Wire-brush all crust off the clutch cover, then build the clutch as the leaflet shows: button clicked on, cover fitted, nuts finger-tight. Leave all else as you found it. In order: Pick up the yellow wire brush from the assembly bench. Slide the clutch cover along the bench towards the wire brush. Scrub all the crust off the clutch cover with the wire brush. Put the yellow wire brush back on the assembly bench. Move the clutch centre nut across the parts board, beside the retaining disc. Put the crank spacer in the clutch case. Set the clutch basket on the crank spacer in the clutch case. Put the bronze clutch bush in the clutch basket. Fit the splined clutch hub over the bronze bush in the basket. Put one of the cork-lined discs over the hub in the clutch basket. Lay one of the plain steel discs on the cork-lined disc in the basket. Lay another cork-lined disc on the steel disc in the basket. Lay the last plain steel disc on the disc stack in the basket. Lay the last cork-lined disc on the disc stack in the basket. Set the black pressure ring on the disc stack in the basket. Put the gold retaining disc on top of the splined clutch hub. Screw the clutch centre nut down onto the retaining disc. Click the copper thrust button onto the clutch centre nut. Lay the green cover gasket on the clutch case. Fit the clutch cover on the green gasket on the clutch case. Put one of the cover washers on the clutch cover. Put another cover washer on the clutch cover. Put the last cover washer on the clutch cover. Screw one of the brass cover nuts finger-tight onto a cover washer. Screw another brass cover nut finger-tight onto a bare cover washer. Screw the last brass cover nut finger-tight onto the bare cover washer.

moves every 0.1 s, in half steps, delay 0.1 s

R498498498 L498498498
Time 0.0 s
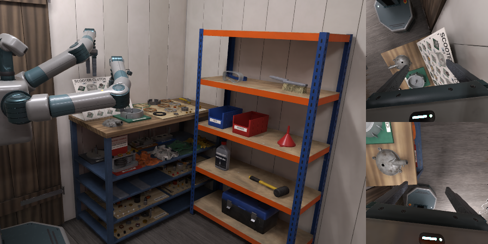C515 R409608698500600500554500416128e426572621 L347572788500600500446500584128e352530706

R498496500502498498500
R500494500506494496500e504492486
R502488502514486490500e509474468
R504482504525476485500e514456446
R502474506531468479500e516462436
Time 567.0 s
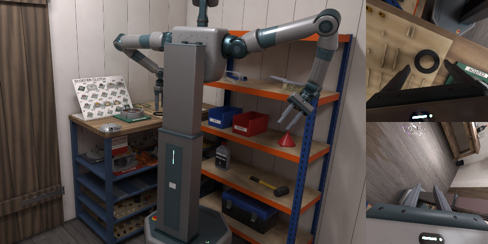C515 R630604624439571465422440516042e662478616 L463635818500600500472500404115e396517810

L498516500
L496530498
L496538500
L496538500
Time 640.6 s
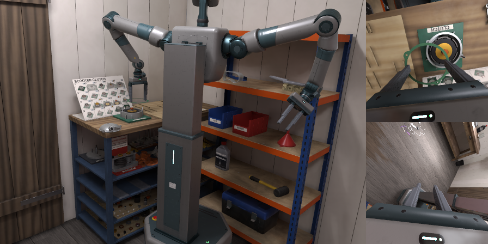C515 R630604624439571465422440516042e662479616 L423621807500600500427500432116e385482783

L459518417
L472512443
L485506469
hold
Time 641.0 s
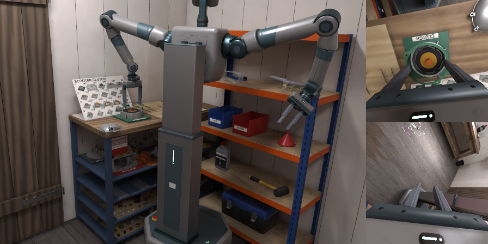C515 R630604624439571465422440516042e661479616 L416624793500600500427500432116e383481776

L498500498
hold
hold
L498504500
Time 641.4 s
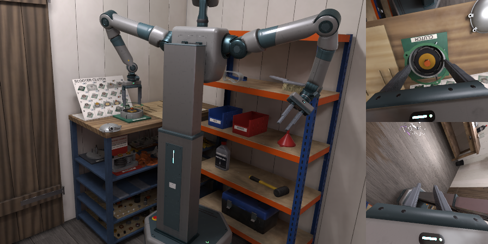C515 R630604624439571465422440516042e661479616 L415624792500600500427500432116e383481775

L498512500
L498522500
L498530500500502500500
L498536502
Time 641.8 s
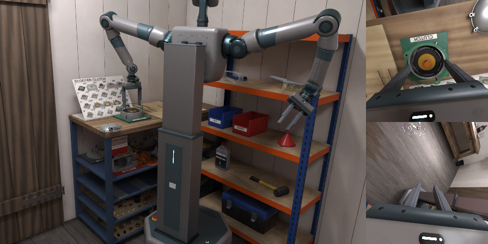C515 R630604624439571465422440516042e661479616 L415627792500600500427500432116e382483776

L500536500
L498532502
L498522500
hold
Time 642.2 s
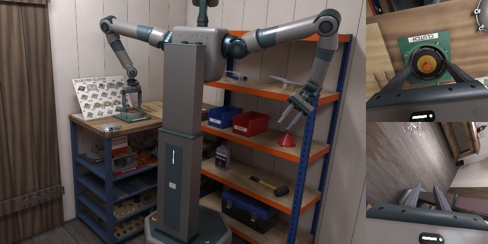C515 R630604624439571465422440516042e661479616 L415633792500600500427500432116e382489779

hold
hold
hold
L498504500500500500490
hold
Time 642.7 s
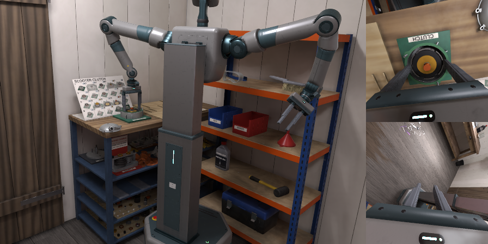C515 R630604624439571465422440516042e662479616 L415634792500600500427500432116e382490779

L500504500500502500496
L500500500
L500492500
L500482500
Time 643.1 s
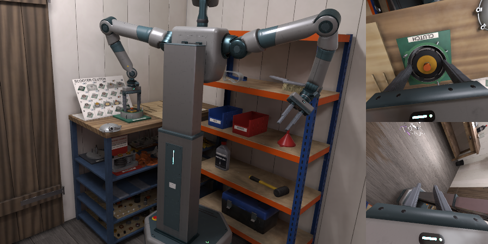C515 R630604624439571465422440516042e661479616 L415634792500600500426500432104e381490779

L500466500
L500448500
L498444498
L500452498
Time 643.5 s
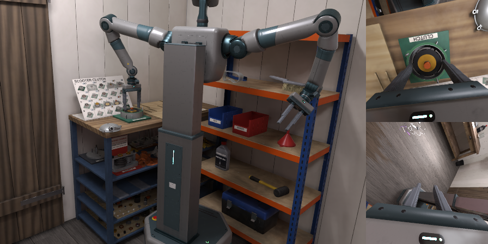C515 R630604624439571465422440516042e661479616 L415629793500600500426500433104e382485778

L500470500
hold
L498496500
hold
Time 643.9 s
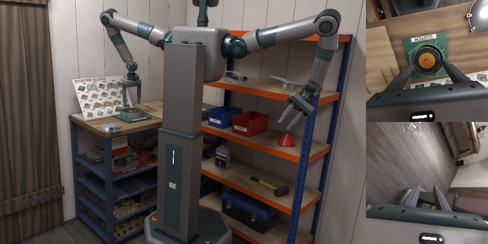C515 R630604624439571465422440516042e661479616 L415622793500600500426500433104e383478775

hold
hold
B498499501
L500498500 B491494506
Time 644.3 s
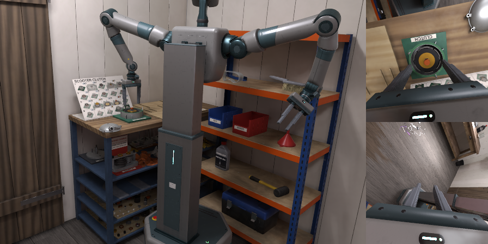C515 R630604624439571465422440516042e661479616 L415622792500600500426500433104e383478775

B482487512
B472480518
B464475523
B457470528
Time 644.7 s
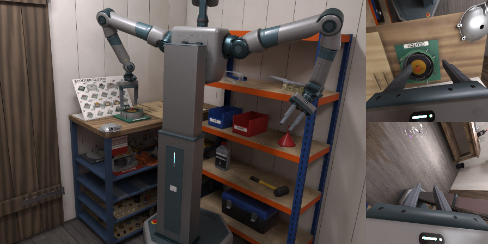C515 R633603619440570462421440513042e664478612 L411623778500600499429500430104e381478762

B452466532
B449463534
B448462535
B448462535
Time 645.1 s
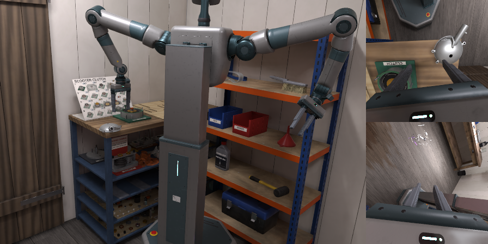C515 R641604603444571456420440505042e672478601 L405622740500600500436500423104e376478724

B449463534
B453465532
B458469529
B464475524
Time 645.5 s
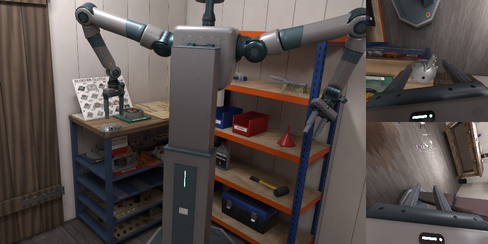C515 R651604589449571451420440497042e683479590 L402622701500600500444500417104e376478681

L500502506 B472481518
B482487512
B491494506
hold
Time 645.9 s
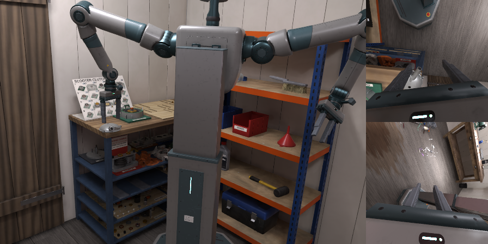C515 R657604582451571449420440493042e689479584 L403622682500600501449500414104e377478658

hold
hold
hold
hold
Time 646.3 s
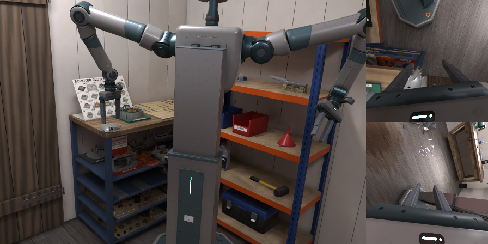C515 R656604583451571448420440493042e689479584 L402622683500600500449500414104e377478657

hold
hold
hold
L498502504500488500460
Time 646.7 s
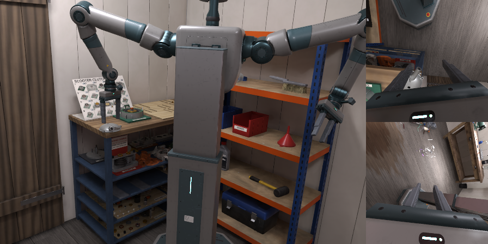C515 R657604582451571449420440493042e689479584 L403622682500600500449500414104e377478657

L498504508500474500460
L495506516500448500460
L493508524500426500500
L491512530500408500500
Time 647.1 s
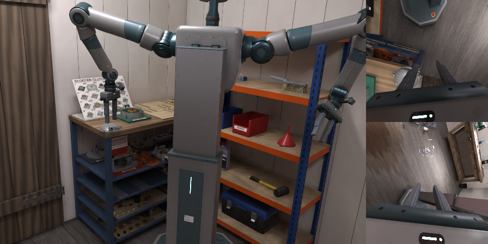C515 R657604583451571448420440493042e689479584 L402623684500600500468500405052e377480655

L491514532500402500500
L491514532500398500500
L491512532500398500500
L491512532502398500500e493544478
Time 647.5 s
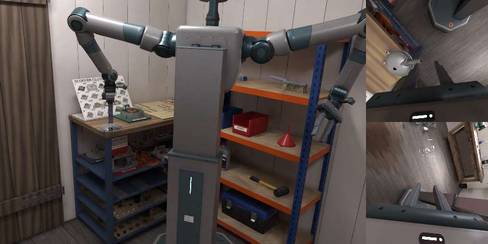C515 R657604583451571449420440493042e689479584 L400626690500600499530500405052e375486652

L491512532502398500500e493544478
L491512532502398500500e495544484
L491512532500398500500e494542490
L491512534500398500500e494540492
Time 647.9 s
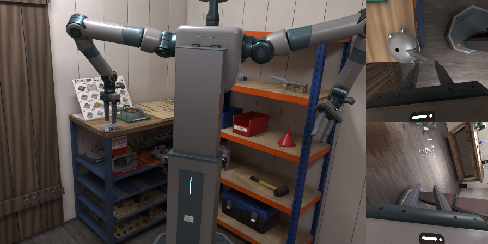C515 R657604583451571449420440493042e689479584 L399628696500600500581500442052e374494648

L491512534500400500500e496542498
L491514532500402500500e496538502
L491512530500408500500e496534500
L493508522500426500500
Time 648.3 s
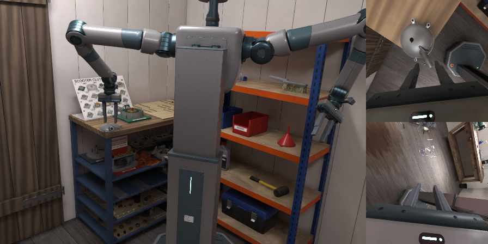C515 R657604583451571449420440493042e689479584 L397631702500600500600500502052e373502648

L496504514500450500500
L498502506500474500500
L500500504
hold
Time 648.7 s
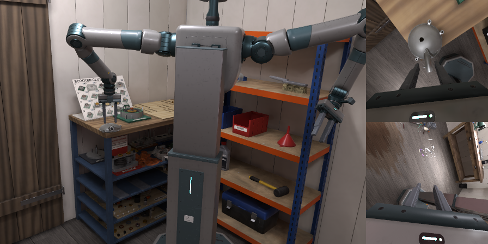C515 R657604583451571448420440493042e689479584 L396632704501600500595500531052e372505648

hold
hold
L500506500
L502512500502500502500
L504524500
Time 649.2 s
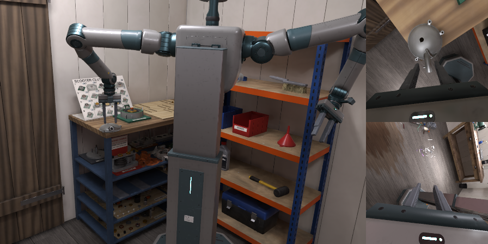C515 R657604583451571448420440493042e689479584 L396632705500600500595500531052e372505649

L504534502
L502538502
L502536502
L500532500
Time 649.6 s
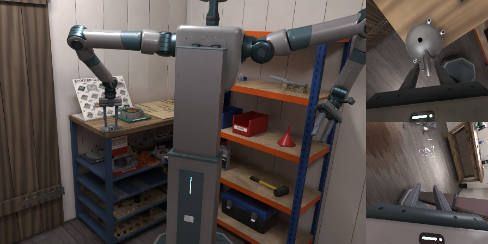C515 R657604583451571448420440493042e689479584 L397638705500600500595500531052e372508653

L500528498
L500522498e501500530
L500516498e501494530
hold
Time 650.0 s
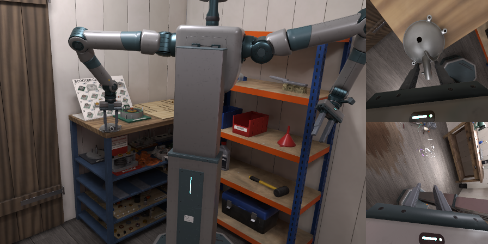C515 R657604583451571448420440493042e689479584 L397643705500600501595500531052e372509658

hold
hold
hold
L500500498500500500460
L500500498500500500460
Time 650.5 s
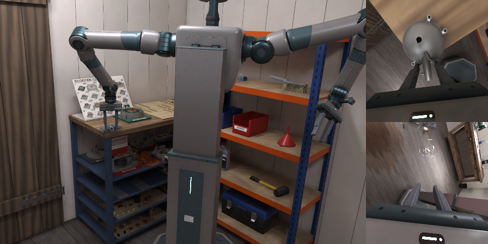C515 R657604583451571448420440493042e689479584 L397644705500600501595500531052e372509661

L498500500500500500466
hold
hold
hold
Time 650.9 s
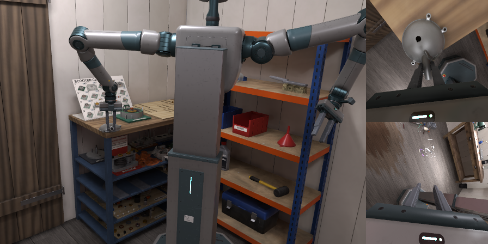C515 R657604583451571448420440493042e689479584 L397644705499600501595500531026e372509661

L500494500
L500484500
L500470498
L500456498
L500442498
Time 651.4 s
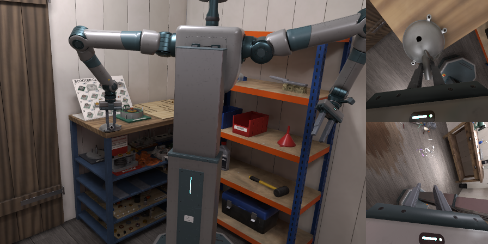C515 R657604583451571448420440493042e689479584 L397642705500600500595500531026e372508659

L500430500
L502416500e504468438
L502408502500498500500e506466440
L505412516500490500500e505478456
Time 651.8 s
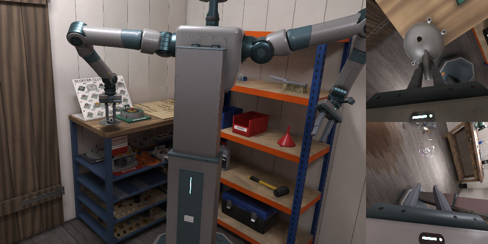C515 R657604583451571448420440493042e689479584 L397630705500600500595500531026e373502651

L511428534500478502500
L520452563500464502500
L525472585500452504500
L531484599500446504500
